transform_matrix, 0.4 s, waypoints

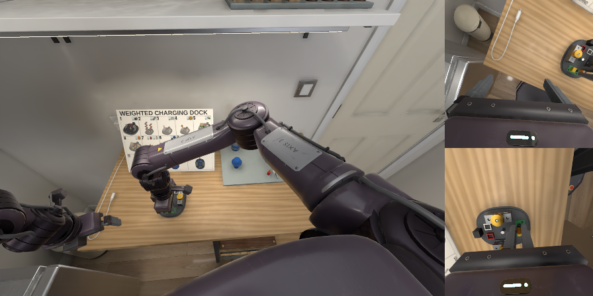R 441 53 47, 0 0 -100, -94 35 0, 10. L 412 270 135, 24 0 -97, 0 -100 0, 110. Base. Camera 128 -28 680, 61 -27 -75, -40 -92 0
right matrix: -0.348 -0.938 -0.001 0.441 -0.938 0.348 0.002 0.053 -0.001 0.002 -1.000 0.047; gripper: 0.010
left matrix: 0.970 -0.001 0.244 0.412 0.000 -1.000 -0.002 0.270 0.244 0.002 -0.970 0.135; gripper: 0.110
base: 0.000 0.000 0.000

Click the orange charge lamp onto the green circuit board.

right matrix: -0.356 -0.935 0.005 0.441 -0.935 0.356 -0.003 0.052 0.001 -0.006 -1.000 0.039; gripper: 0.000
left matrix: 0.970 -0.001 0.244 0.412 0.000 -1.000 -0.001 0.270 0.244 0.001 -0.970 0.135
